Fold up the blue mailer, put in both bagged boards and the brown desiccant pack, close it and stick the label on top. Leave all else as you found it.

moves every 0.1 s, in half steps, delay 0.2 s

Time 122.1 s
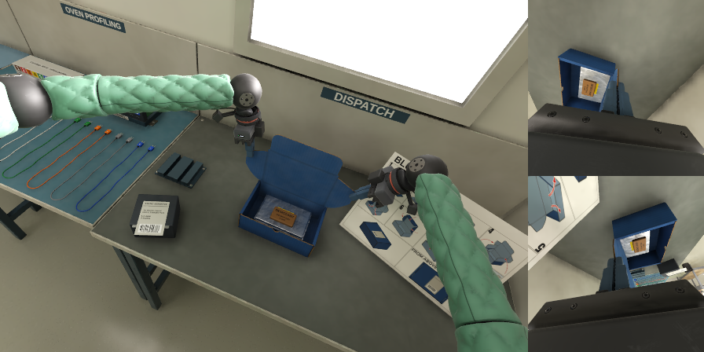C549 R587660375456584533444504417002e594611227 L511658407518598500521496598002e375608381

R460512468518568500500 L499514455511432485500
R460514474517562503500 L501516457509434484500
R461514480517560504500 L504516460508438482500
R459516482518560506500 L509518463506440482500
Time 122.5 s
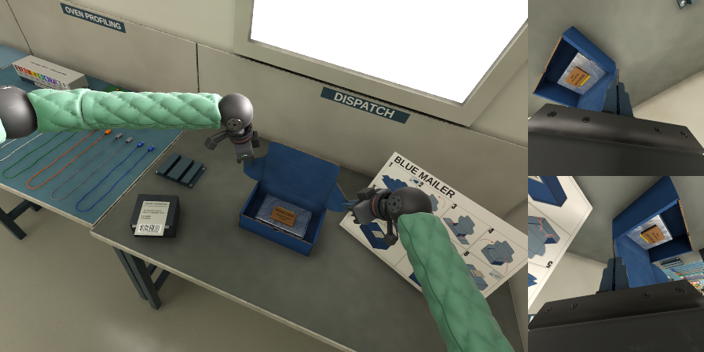C549 R579662367484576563409514461002e596617206 L510660397523595523465486593002e371616377

R458516486518560508500 L511518465506440480500e527548474
R457516489521562510500 L513518465505438476500
R456516493521562512500 L515518466505438474500
R458514497523562513500 L518518468505438474500
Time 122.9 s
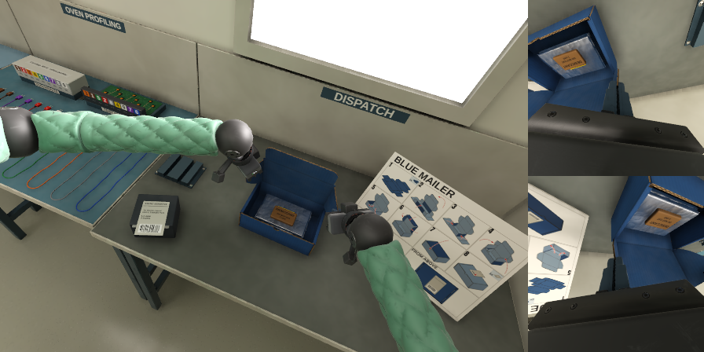C549 R573664364508566575401512501002e587633198 L512662391524589538431488571002e373626371

R463512500522558516500 L517516474503444475500
R471514498524544509500 L511518475507458476500e527546466
R481522490528520498500 L499526478518480480500e499530476
R488528484532506489500 L491532477527494484510
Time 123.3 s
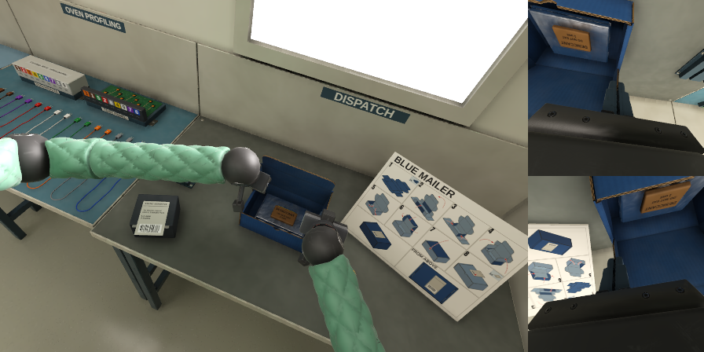C549 R565668363536555576410498544002e567656198 L516665385521582553406502535002e379638363

R492530481534500485500 L489534478532500485500
R493528485532500485500 L490534482530500485500
R492526490530500485500e426552477 L493528485526500486500
R492520493520500490500 L485504470519500492500
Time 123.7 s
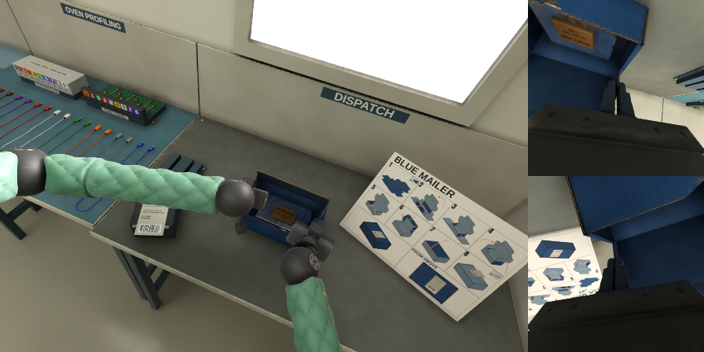C549 R563674360542532585412493547002e553667188 L515672381528566570405506532012e374643359

R495510497509500496500 L473468440509502496500e489504496
R498498498 L475434420499512504509e492486512
L488416415491528516500e502468526
L508408423485542526510e517450541
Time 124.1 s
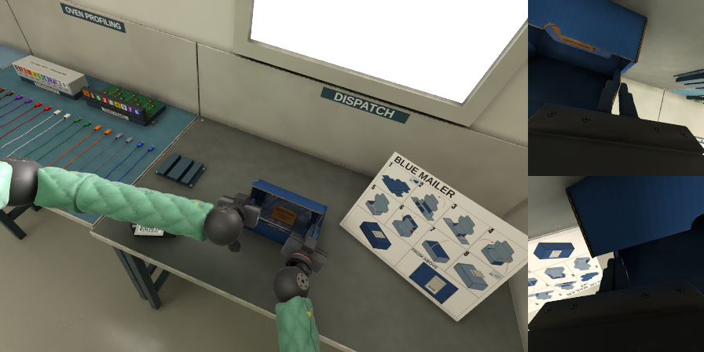C549 R562677360543520588411492546002e546672185 L512670372532556576406507534020e371645358

L525404437482552532500e534432552
L539410451481558535509e545422556
L545414462479562537500
L548428475477562538510
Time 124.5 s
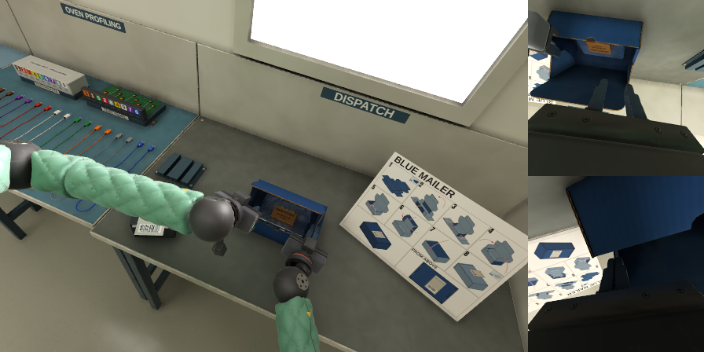C549 R562677359544520588412492546002e546672185 L516650356542573554425494566040e376632367

L547444490477562536500
L544460505477562536509
L540480522479560535500
L540498536479560535510
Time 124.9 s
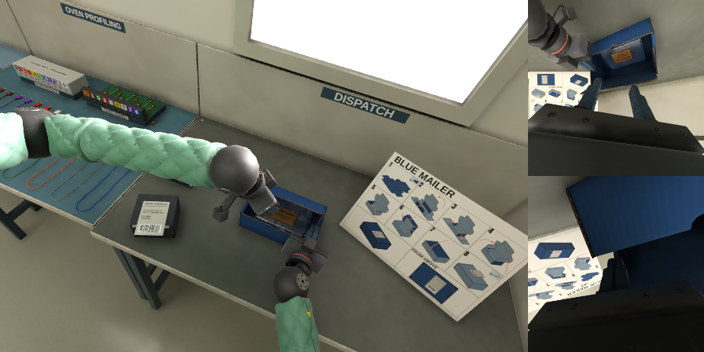C549 R562677359544520588411492546002e546672185 L525639354539588527459491591059e388616376

L538514551479560535500
L538526561479562535509
L536536564481562535500
L529536551484552530505
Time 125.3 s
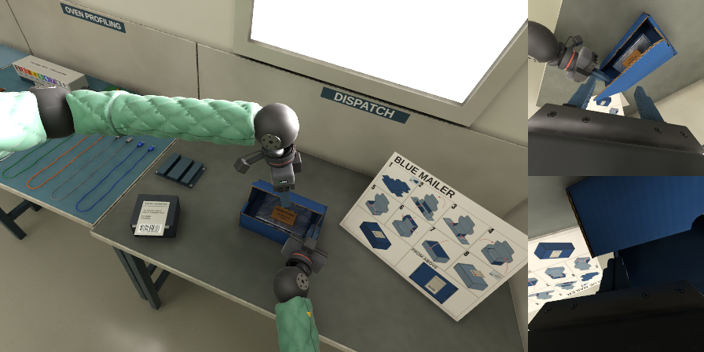C549 R562677359544520588411492546002e546672185 L534641363519598498504501600078e402605378

L518532537487542525500
L506522519493526516500
L499508506
hold
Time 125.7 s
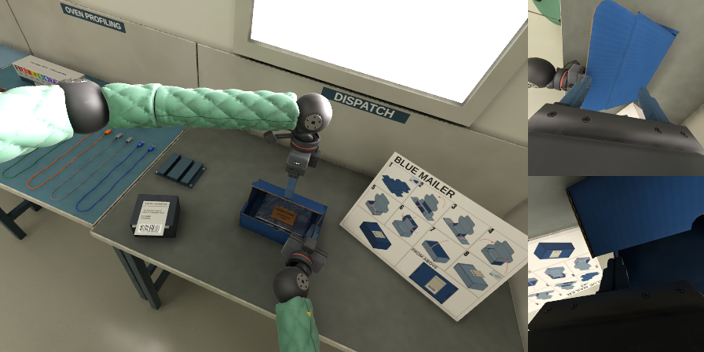C549 R562678359544520588411492546002e546672185 L540649373494598483538518591083e417601376

hold
hold
hold
hold
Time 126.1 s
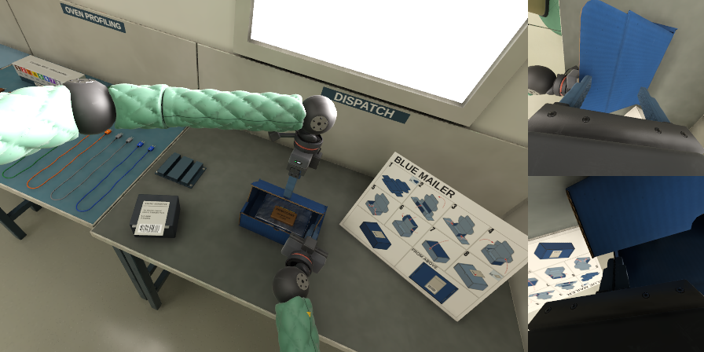C549 R562677359544520588412492546002e546672185 L540649373493598484539518591083e417601376

L500500498
hold
hold
hold
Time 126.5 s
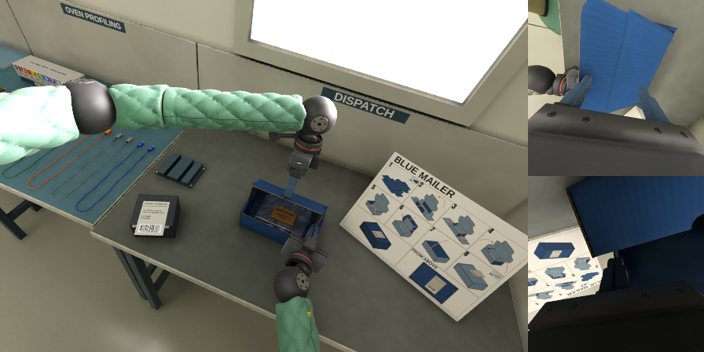C549 R562677359544520588411492546002e546672185 L541650373493598484539518591083e418601376

R507496503498494490500 L492506491
R513498503497486484500 L488518484
R511496504497488488500 L488528482
L488532482
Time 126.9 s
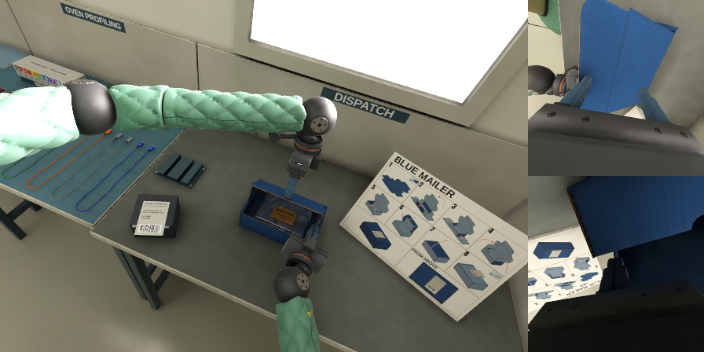C549 R563678360541520589409496542002e550669184 L540651372493598484538517591083e417603375

R500494502 L489536486
L492536491e509514492
L495536497
L497534503
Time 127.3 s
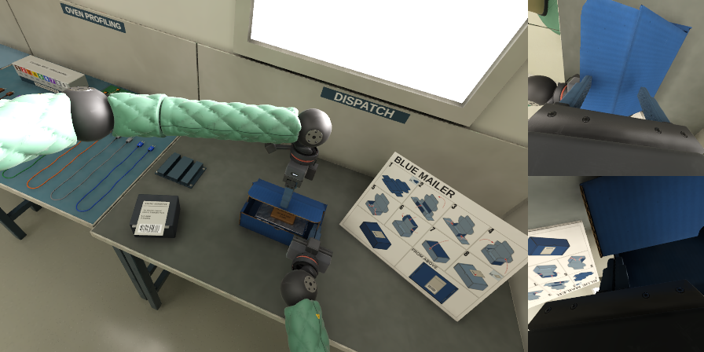C549 R564678360538518591408500538002e551669183 L539658369493598483538518591083e415606374

L499534506504502499500
L500528510507502496500
L501526514509502496500
L502526518508500498500
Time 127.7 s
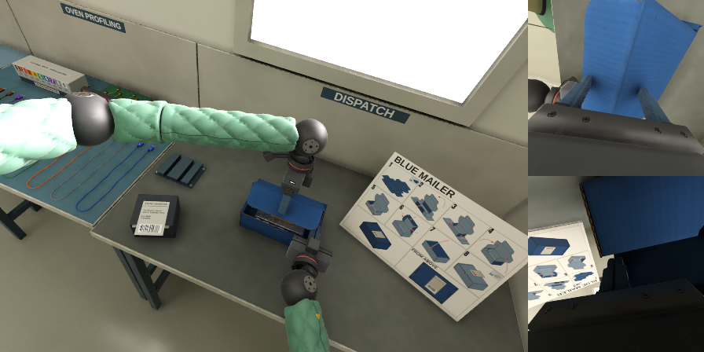C549 R564678360538519591408500538002e552668184 L539664370494599484539517591083e416608374

L505528522502500500500
R498494500500502500500 L505528522496500501500
R498496500502502500500 L502526518
R498498498504500499510 L501526514500500502493
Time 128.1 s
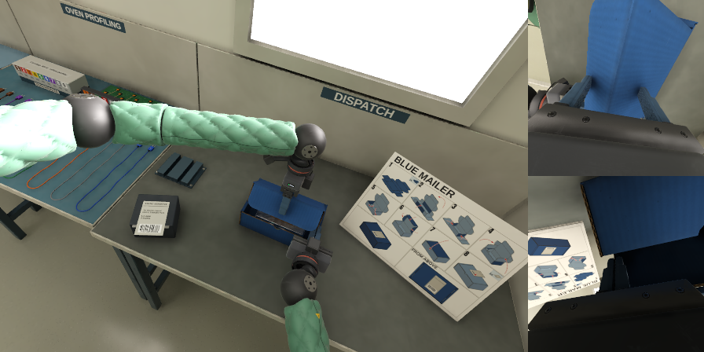C549 R565678360538519590408500539002e552668184 L541668374495599487539514591083e417609373

R497498497503500497509 L498522511502500500500
R497498497505500497500 L497516505502500500500
R496500499 L496512501504500499500
R495502497504500499500 L496510499503500497500
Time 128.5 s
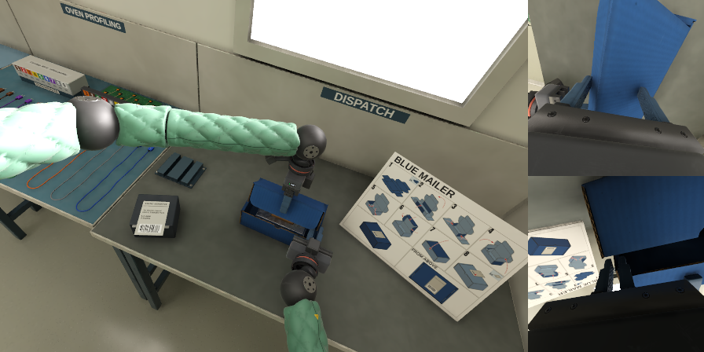C549 R565678360539517591408500539011e549670184 L542671376495599488539513591077e418609372

L496510501502500498500
R494496493 L496508501502500500500
R489492476 L496510499504500499500
R478488456e497498468 L496512499507500496500
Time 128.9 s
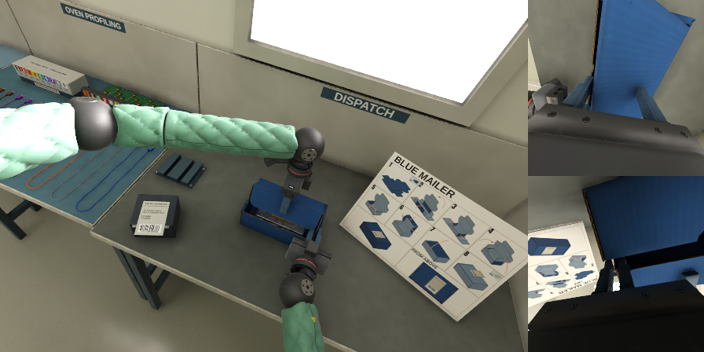C549 R564679359539514591408500539011e546672183 L542672376496600491539510591077e417610372

R470484437502500500500e495496450 L493518495515500493500
R466480427502500500510e496494442 L493526495522500489500
R478482427e502490440 L492528491524500489500
R494480442e508486453 L492524491521500491500
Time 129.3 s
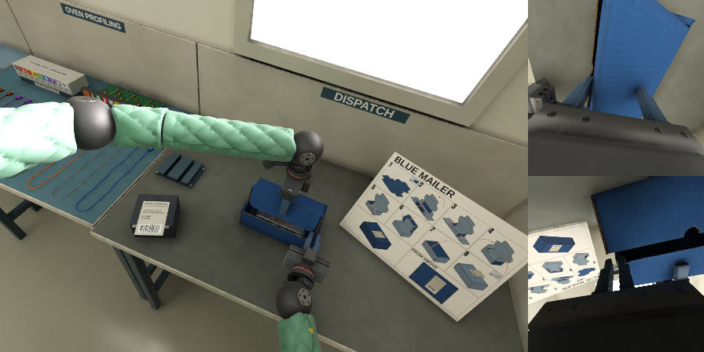C549 R560677350539514591408500540011e546671171 L541674375500600499540501592076e414610373

R501486467e510490478 L492520491513500495500
L492518490
L491516486
L491514486494498501511
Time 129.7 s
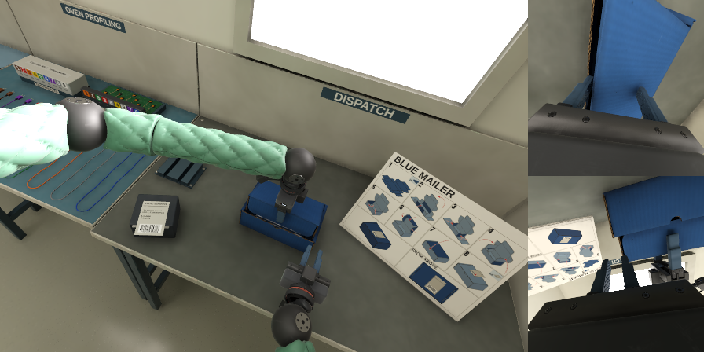C549 R559675339539514591408500540021e547669163 L540679373506599513539486591077e411612373

L488512484492498502500
L488510480493500504522
L490508482493500504500
L492508483491500504508
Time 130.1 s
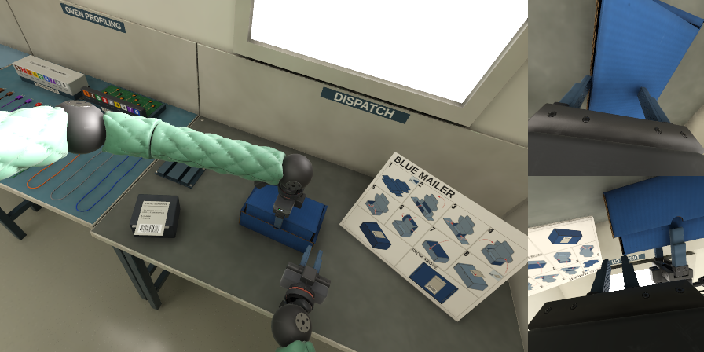C549 R559674339539514591408500540021e546669163 L539681370505599511539488591100e410614372

L493510485489500504500
L493510487489500504500e515504493
L494512491491500504500
L495510495
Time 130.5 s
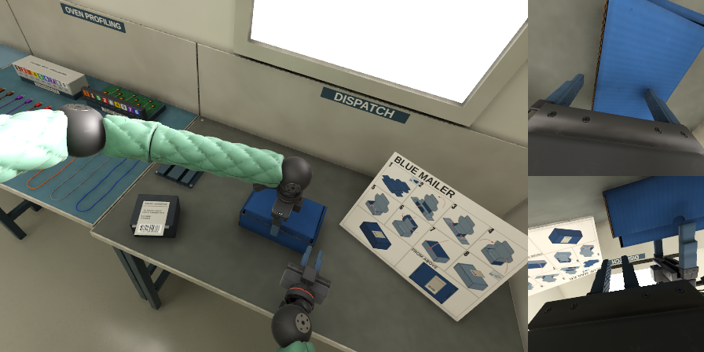C549 R559675339539514591408500540021e546669163 L538683368502600505539494592108e411615372

L495506497496500501500
L495502497496500501500
L496500499
hold
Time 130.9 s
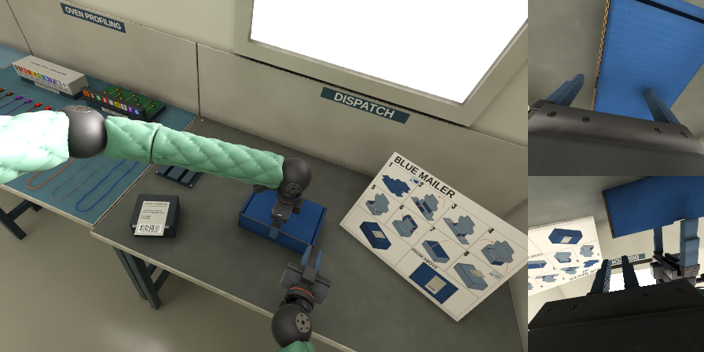C549 R559675339539514591408500540021e546669163 L538684367501600503539497592108e411616371

R491496496499500496500 L496494499
R455494471499494484500 L498466498
R411494449495490468500e479502459 L501434504498500500473
R382498456495486456500e471508467 L512420518
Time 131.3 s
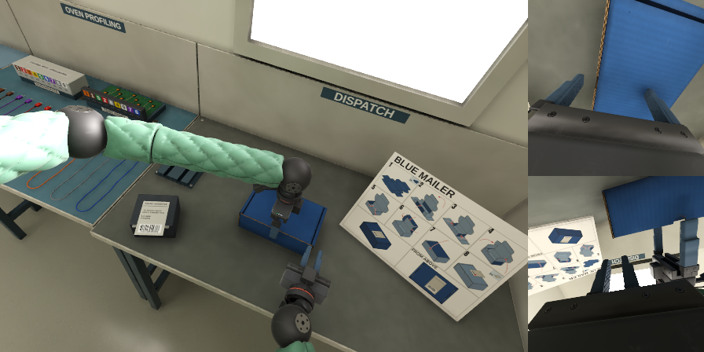C549 R558674339539514591408502539021e545669161 L538684367501600502540498592108e411615372

R371502479494484452500e468516495 L522428534500500500460
R371508499494484452500e473520516 L532438546500500500468
R371510509493484450500e477520527 L536444552500502500460
R368512512493484448500e481520535 L538446553502502500472
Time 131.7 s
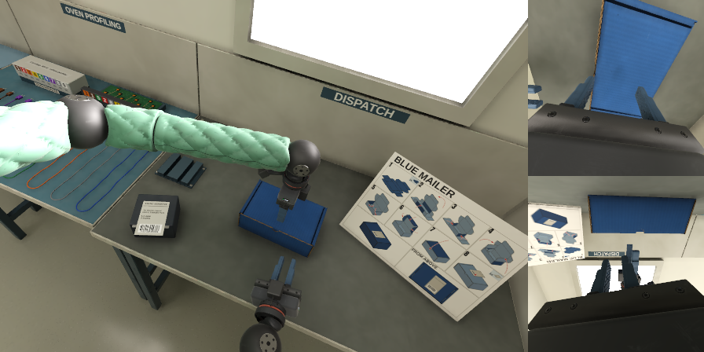C549 R533675331532507594410532529021e539671156 L541669372501600502540498592056e415607374

R370510512493484450500e484518538 L535450550502500500477
R367510510493484450500e486516542 L527464541
R365510510493482450500e488516548 L518482527
R369510510493482450500e489516552 L507496513
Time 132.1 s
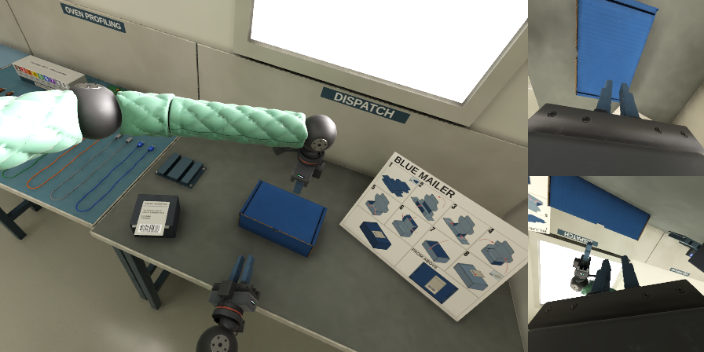C549 R506678334523501597425565517021e534675162 L550659384501600502540498592007e423600374

R368508512493484450500e487516556
R368510512493484450500e487514562 L498498500
R368510514493482450500e488514566
R372512515491482449500e488514570
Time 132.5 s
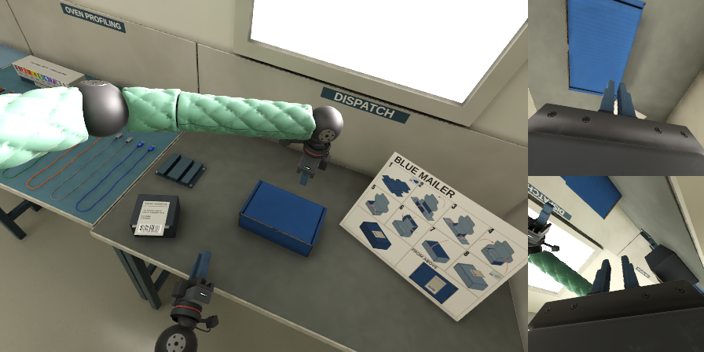C549 R477680336511499599453588506021e530679172 L552658386501600502540498592007e425599373

R375510517491484449497e486512579
R398508520495486456500
R429506521495488466500
R462502514496492480500 L497496497500502500500
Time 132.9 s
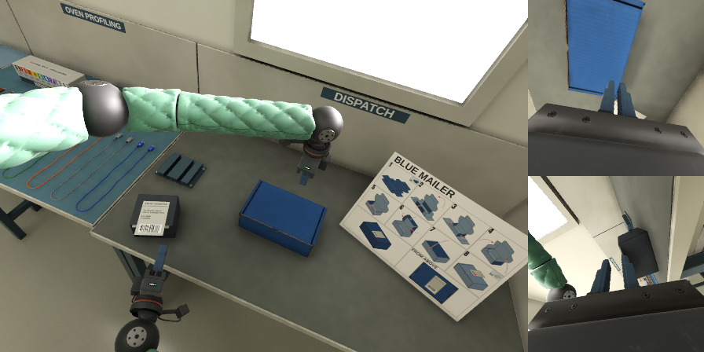C549 R451683340500503600488599497021e527681186 L552658386501600502540498592007e425599373

hold
hold
hold
hold
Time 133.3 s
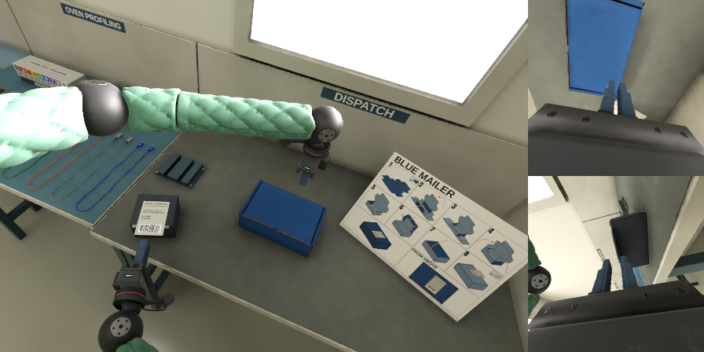C549 R445684342496505600500600495018e527682190 L552658386501600502541498591007e425599373

hold
L498498500
hold
R498500500
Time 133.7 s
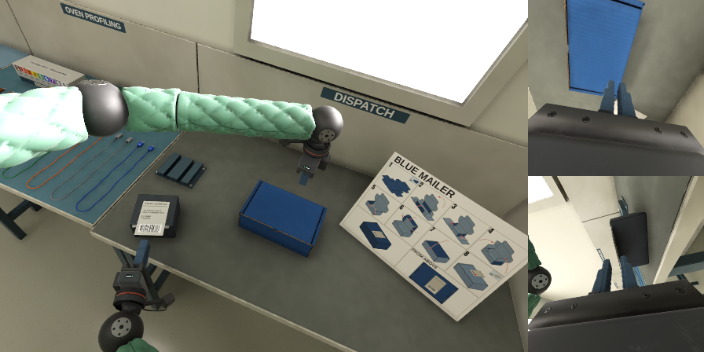C549 R445683342496505600500600495018e527682190 L552658386501600502541498591007e425599373

hold
hold
hold
R498498519
R497500542500500500496
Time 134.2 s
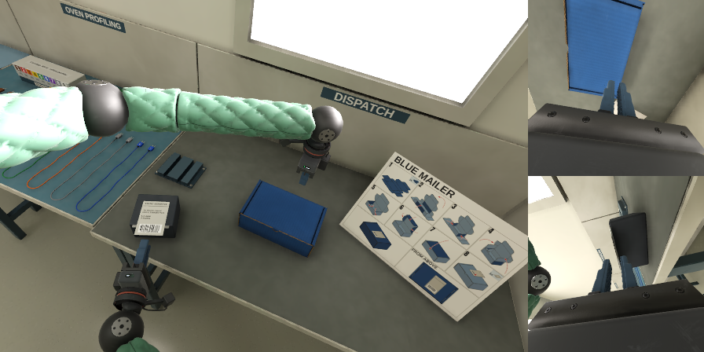C549 R445684343496505600500600495018e527682190 L552658386501600502541498591007e425599373

R496498550
R499500541
R499498523e502498530
Re506496517
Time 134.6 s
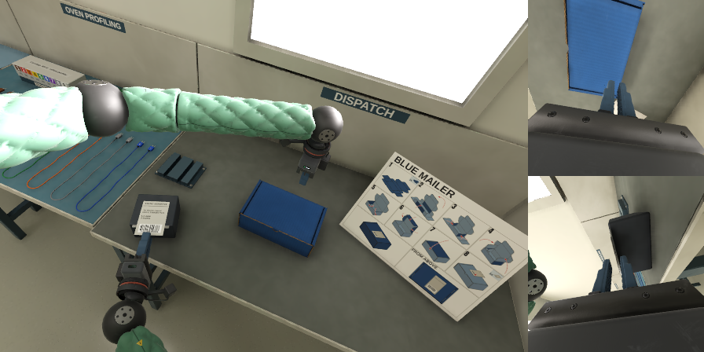C549 R444684352496505600500600495014e524682198 L552658386501600502541498591007e425599373

hold
R499498496500500500496
hold
R498498498500500500497
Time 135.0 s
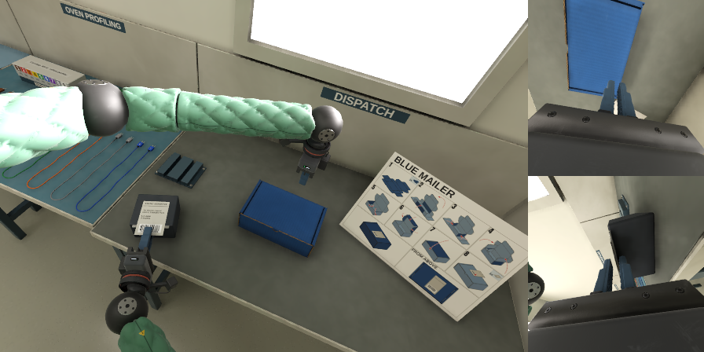C549 R444684353496505600500600495009e525682199 L552658386501600502541498591007e425599373

hold
R498498498502500500497
R500498498
hold
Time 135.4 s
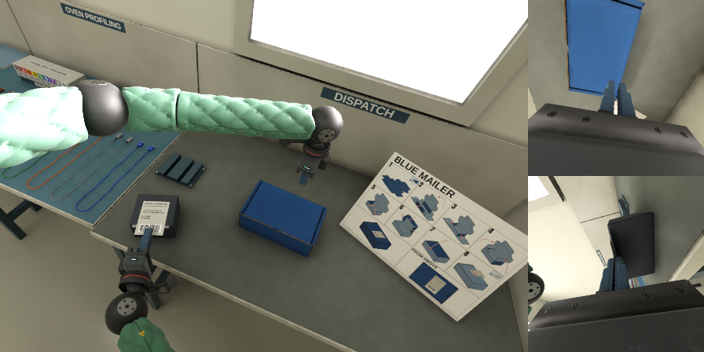C549 R444684352496505600500600495000e524682199 L552658386501600502541498591007e425599373

hold
R501474465
R504448434
R520434430498504500500e541486465
